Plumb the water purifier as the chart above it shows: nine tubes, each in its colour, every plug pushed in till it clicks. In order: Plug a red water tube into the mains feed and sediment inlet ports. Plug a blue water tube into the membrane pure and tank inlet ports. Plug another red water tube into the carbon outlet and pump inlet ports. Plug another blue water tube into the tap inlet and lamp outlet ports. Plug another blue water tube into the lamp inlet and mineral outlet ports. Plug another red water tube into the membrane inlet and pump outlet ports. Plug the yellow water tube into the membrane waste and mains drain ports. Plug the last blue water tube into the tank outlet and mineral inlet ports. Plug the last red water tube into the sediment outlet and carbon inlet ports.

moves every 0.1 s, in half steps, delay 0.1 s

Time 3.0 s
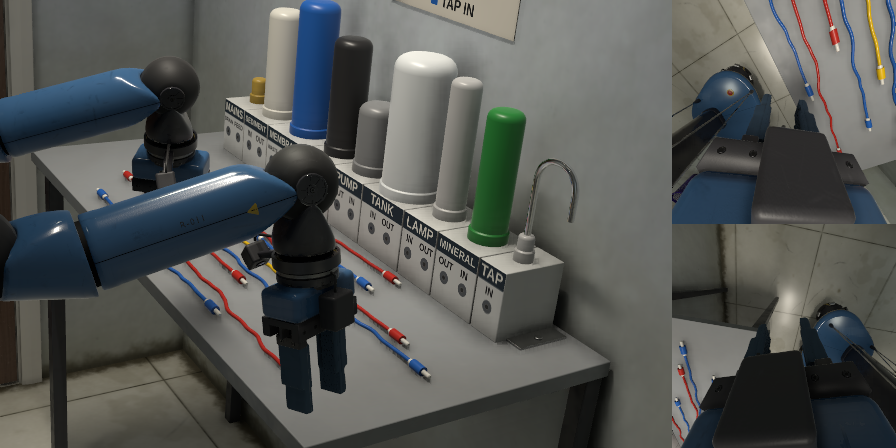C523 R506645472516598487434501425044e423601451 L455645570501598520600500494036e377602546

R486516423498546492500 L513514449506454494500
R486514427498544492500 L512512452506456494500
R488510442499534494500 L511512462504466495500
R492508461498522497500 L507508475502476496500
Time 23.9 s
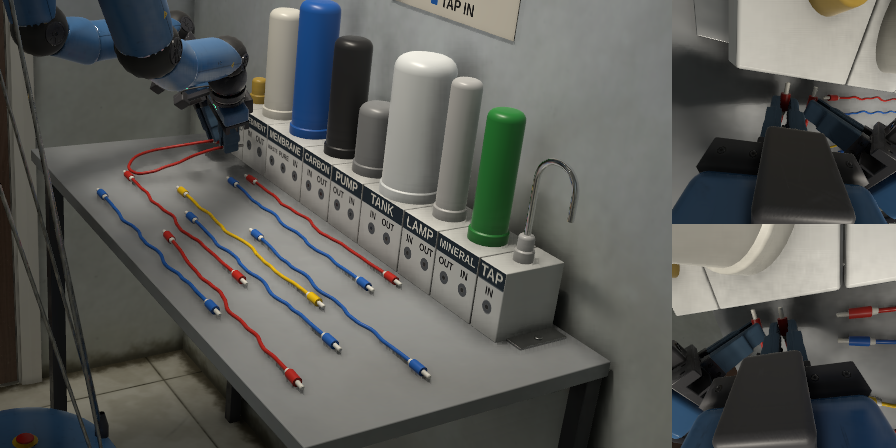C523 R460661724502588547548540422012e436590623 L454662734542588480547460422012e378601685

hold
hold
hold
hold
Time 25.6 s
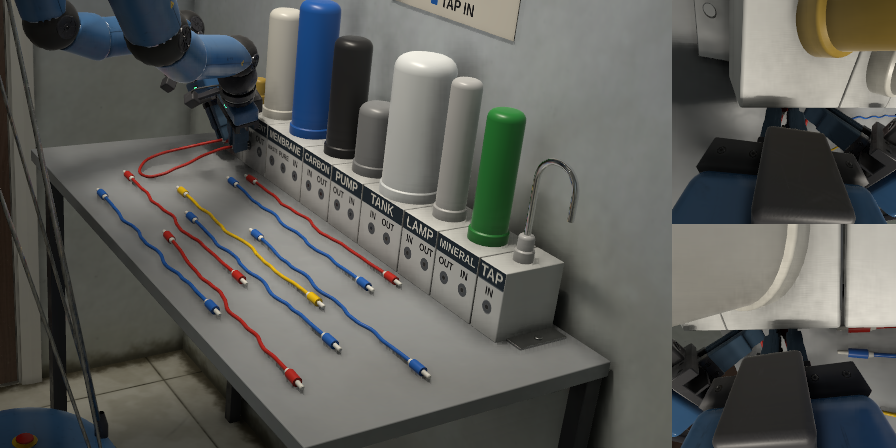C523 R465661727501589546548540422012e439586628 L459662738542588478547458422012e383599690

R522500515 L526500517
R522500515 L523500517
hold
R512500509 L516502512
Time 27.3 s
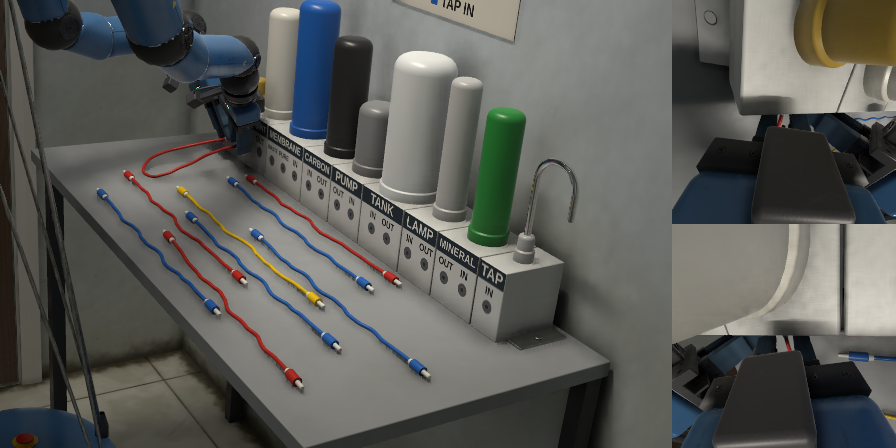C523 R466661728502588547547540422022e440586628 L460662738543588479547458422022e383599690

R495490496 L496492498
R488474491 L488476491
R489462472500502500500 L482462480503496501500
R495458446500506500500 L482456464501494502500
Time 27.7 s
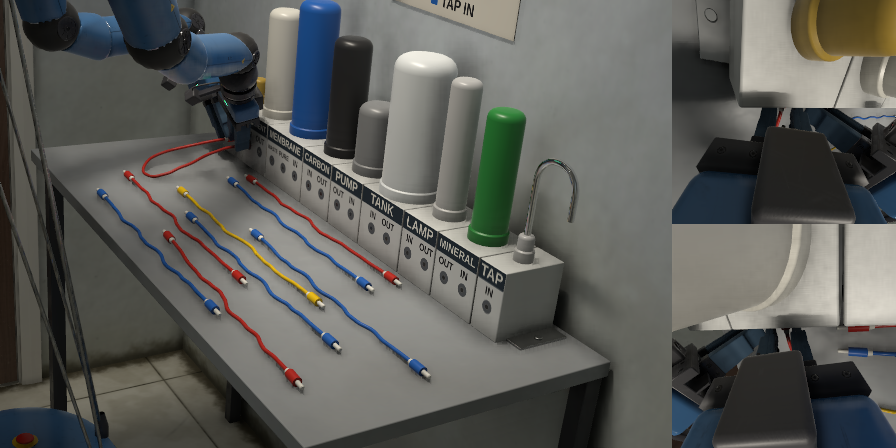C523 R465659727502589546547540422021e438588626 L459659738543588479547458422022e382600689

R509466419498510501500 L492464449499490503500
R528482399496512500500 L503480441500486504500
R541496390494516501500 L510492437500486504500
R543500386495516503500 L513496438500484504500
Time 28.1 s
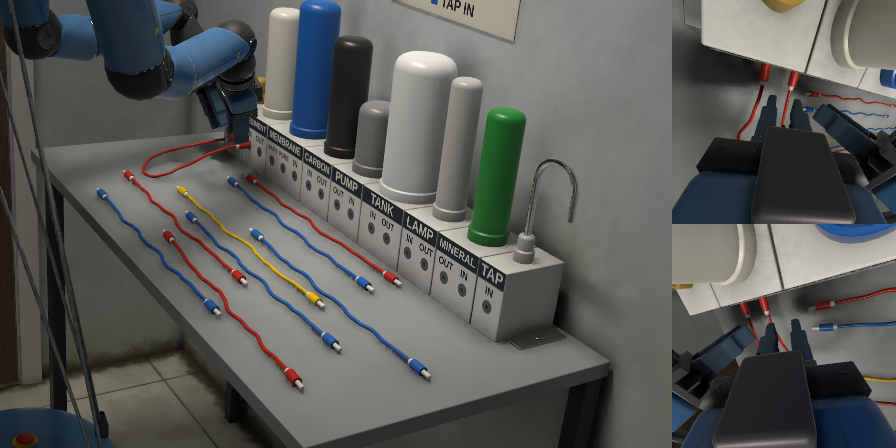C523 R467652710505589545542539418021e435597610 L457652728542589483554460426022e376602680

R543500386497516502500 L511498439500484504500
R543498386494518501500 L509496440502484503500
R544498388491522500500 L512496440503480505500
R549500387491526500500 L518498442501474506500
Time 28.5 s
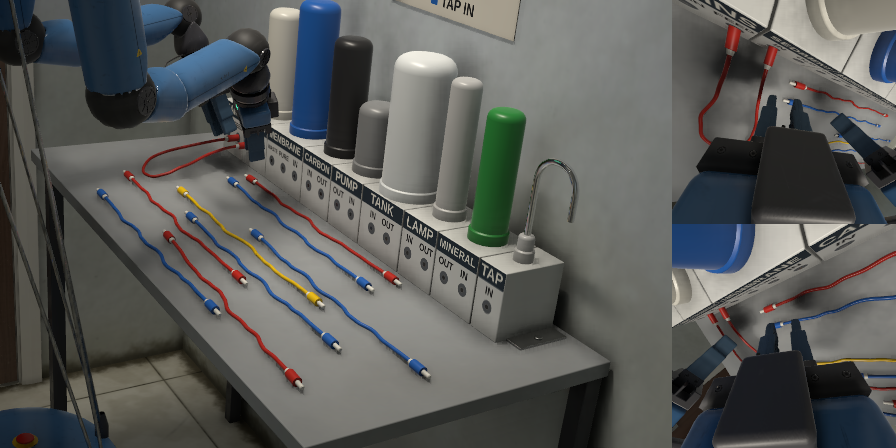C523 R476651685508591541530537412021e431602593 L459651714541591489564463433022e371603673

R553502387492530502500 L519500444500470509500
R556502388490534503500 L522500446500468509500
R559504389488536502500 L522500446503466510500
R559502389488536502500 L522500446503466510500
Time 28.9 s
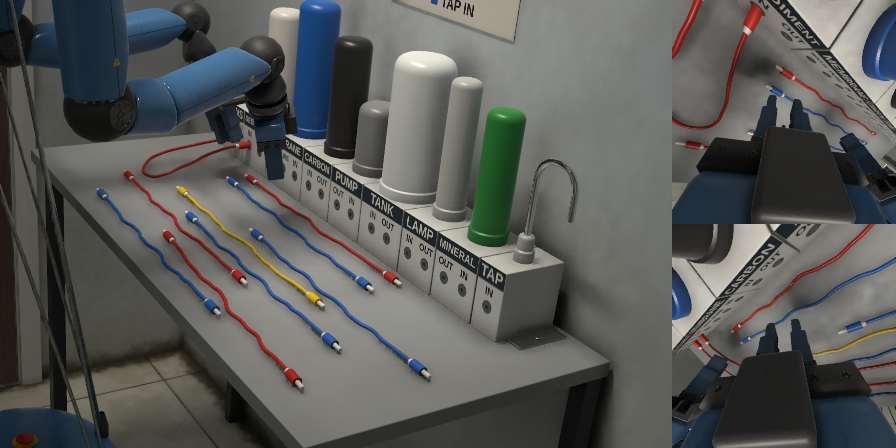C523 R488651661515593533510532406021e426603582 L464651701536593499580469448022e369603671

R556502388489534501500 L522500446500466509500
R555502386489536501500 L520500445500464509500
R552504385488536502500 L516502443501464511500
R550504385488536502500 L516504443503466510500
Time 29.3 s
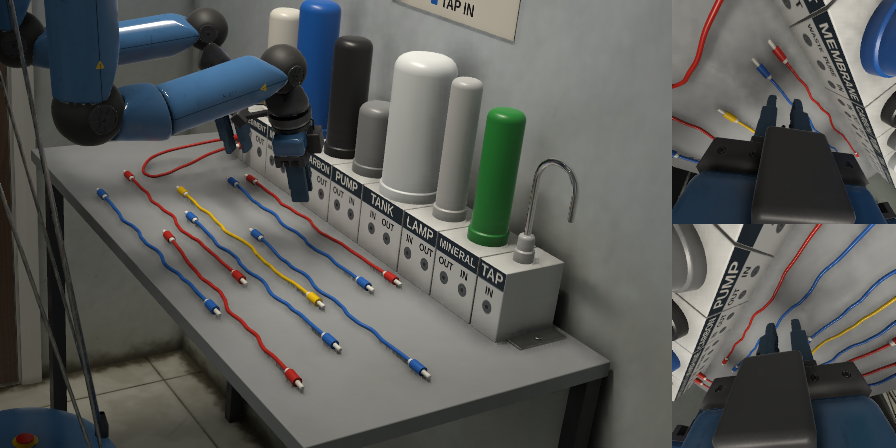C523 R500651637520596521484524404021e423604579 L468651689528596509593476471022e374603671

R550504385488536502500 L516504443503466510500
R550506385488534502500 L515504441501466511500
R550506385489534501500 L515504441500466509500
R549504383489536501500 L513504442500466509500
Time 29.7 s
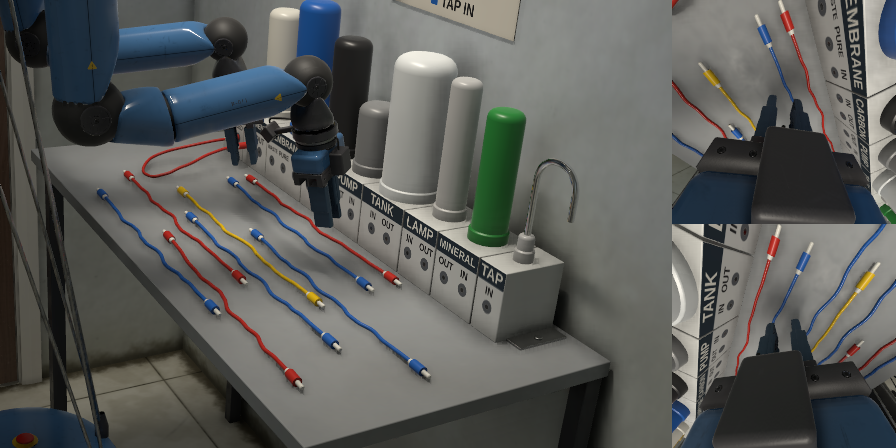C523 R511652612522597507459516410021e424604578 L472652676517597518599484496022e383602669

R547504384488536502500 L512502440501466511500
R547504384488534502500 L514502439501466511500
R547506384489532501500 L514506439500468509500
R547508384489530501500 L514508439502472508500
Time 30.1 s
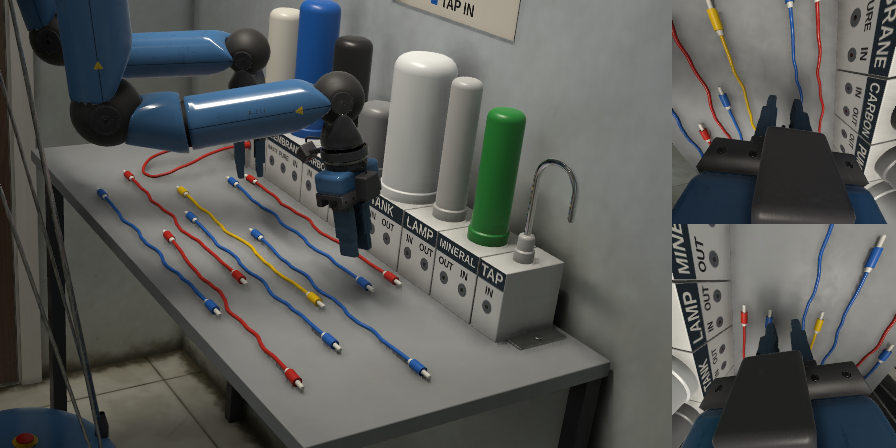C523 R521653587520598494437509423021e431603579 L475653663504598522597491522022e394599664

R547510384489526501500 L514508439502476508500
R548510386492522502500 L514510439501478506500
R546512387494522501500 L514512439500480504500
R545512389493520499500 L515512441500482504500
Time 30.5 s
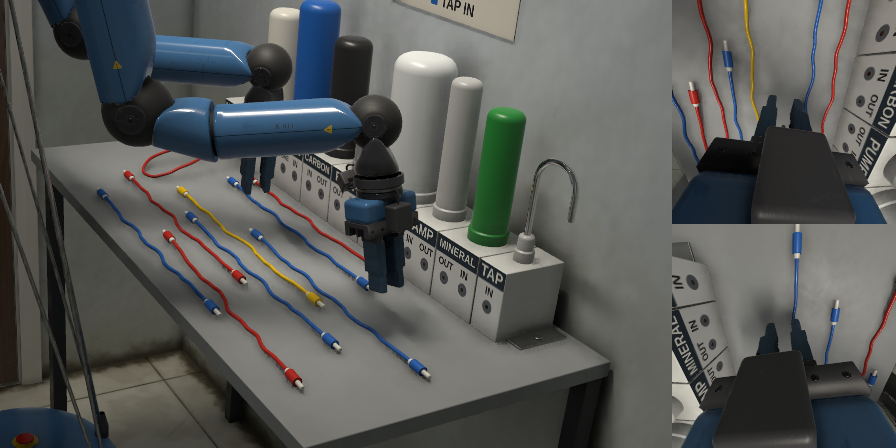C523 R532656562516597485423503437021e442601576 L478656650494597523591496541022e405593658

R538510405493516499500 L513508449500484504500
R528506431496512500500 L509506463499488503500
R516502459496508500500 L504504479499492503500
R506500483 L501500493
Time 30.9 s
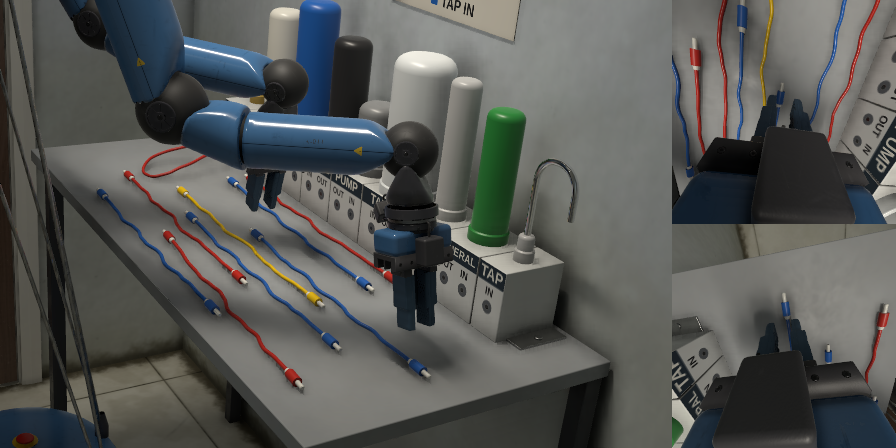C523 R540658542514597479415500447021e454598571 L481658639488597523586499552022e414587652

hold
R498498501500500500500
L500500500
hold
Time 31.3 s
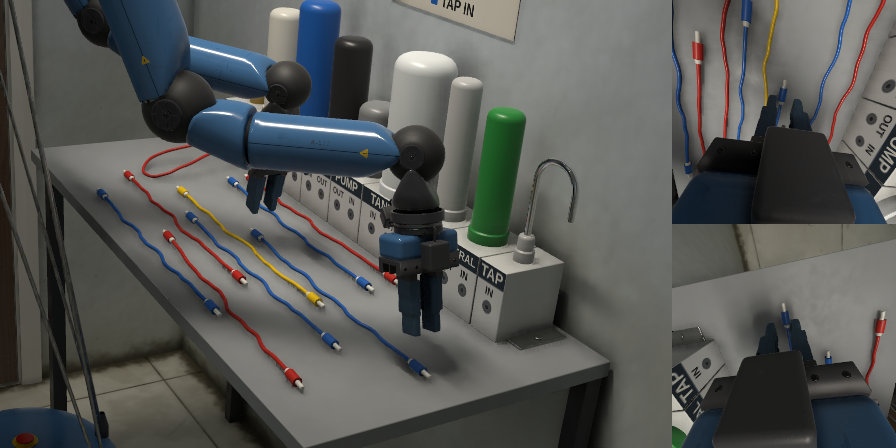C523 R541658540513597478415500448021e455597570 L481658638487597522585499553022e415586651

R499508498 L502506499
R499520498 L500518500
R500534500 L498534501
R497546499 L498548501500502500500
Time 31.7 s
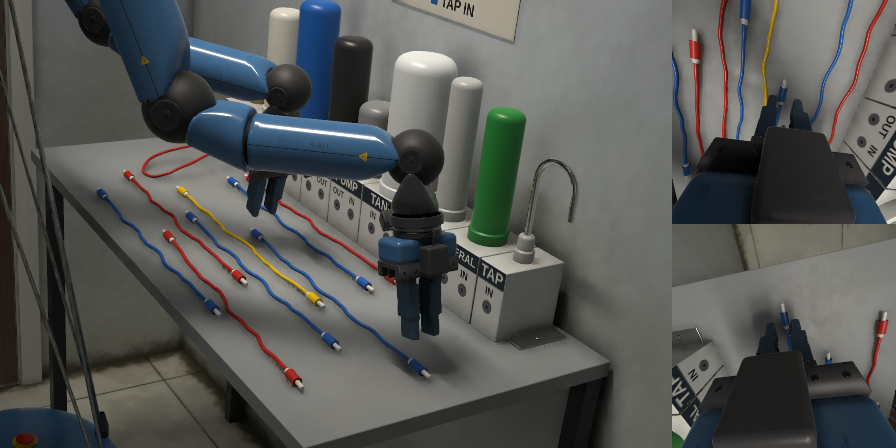C523 R541660540513597478415500448021e455597570 L482660638487597523585499553022e416586651

R497548499 L500548500
R500540500 L500538500
R500526500500502500478 L499526498499500498478
R500512500 L500514500
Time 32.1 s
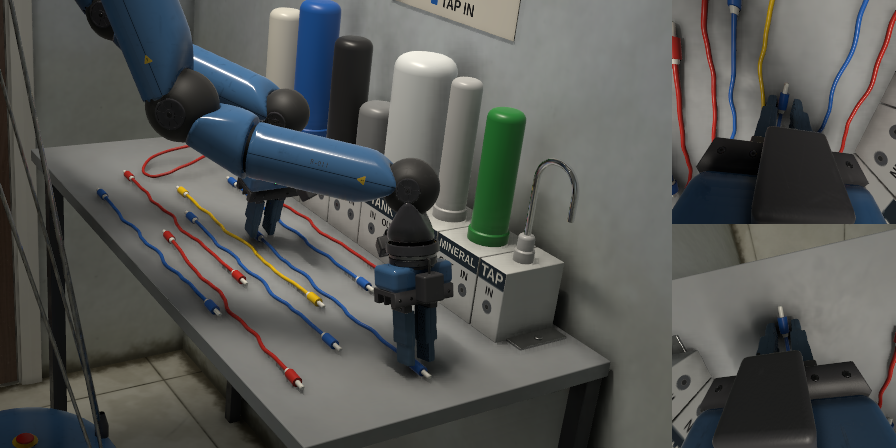C523 R541670540513597478415499448021e457596570 L481670638487596523585500552022e419583650

R500502500 L500504500
hold
hold
hold
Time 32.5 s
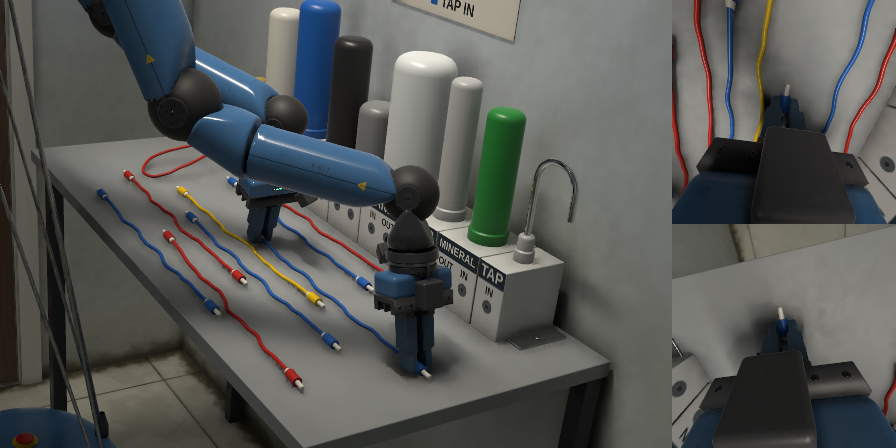C523 R541672540513597478414500449013e457596570 L481672638487597522585499552013e420582649

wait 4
R499500498
hold
hold
hold
R497480499500498500500 L499480498500502500500
R494456501500494500500 L497456499500504500500
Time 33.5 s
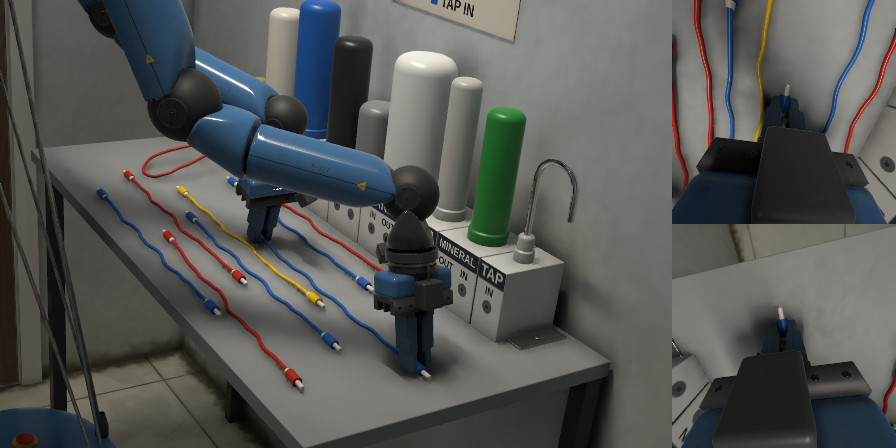C523 R541672540513597478414499449012e457596570 L481672638487597522585499552012e420583649

R492434509500486500500 L496436505502514499500
R488426523500476500500 L494426513502526499500
R487434537500462500500 L491434526500538500500
R486450549500452500500 L494448538501546502500
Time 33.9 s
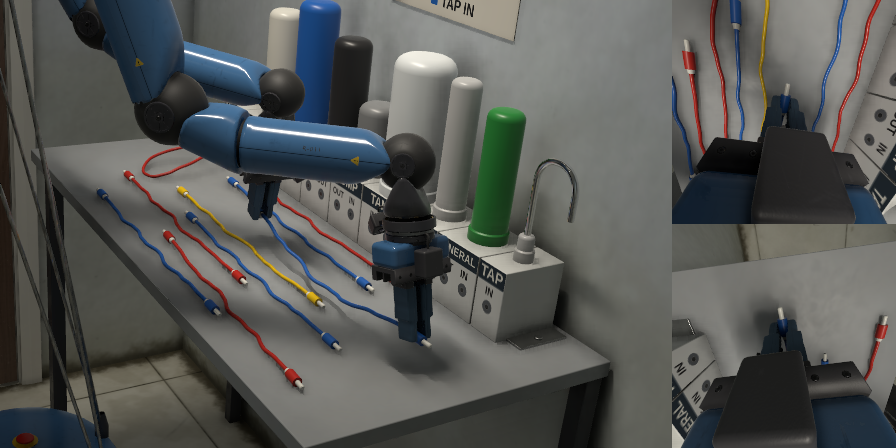C523 R539659542515597479420500440012e452598571 L481659639491597524591498542012e412589652

R487458558500448500500 L494456542501550502500
R484462562500448500500 L495460544500552500500
R474470572501448502500 L488468548500554500500
R464476582501448502500 L481476552501554502500
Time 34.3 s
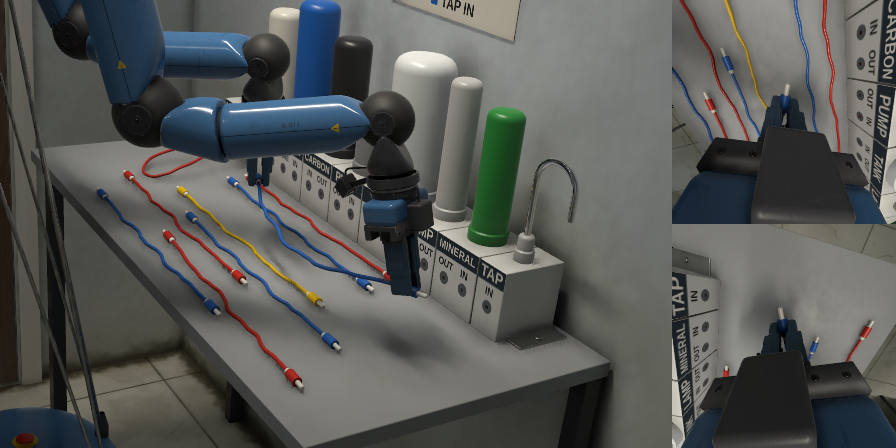C523 R535649554522596486449500414012e444601574 L479649648500597525600498506012e403594657

R455482592500448500500 L475484558503552501500
R450488598500448500500 L473488559502552499500
R450494602502446499500 L474492560500552500500
R451498604503446501500 L478496558501552502500
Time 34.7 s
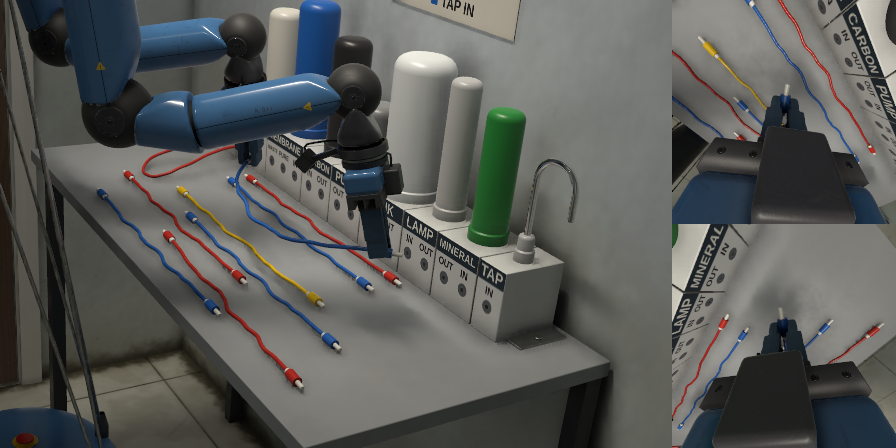C523 R526645574526597495486499401012e432603577 L474645660510597524594498466012e391600663

R454506609501448502500 L484504557501552502500
R458514613501450502500 L490512559502550499500
R462518616503452501500 L493518561502548499500
R468524614503454501500 L498524561500546500500
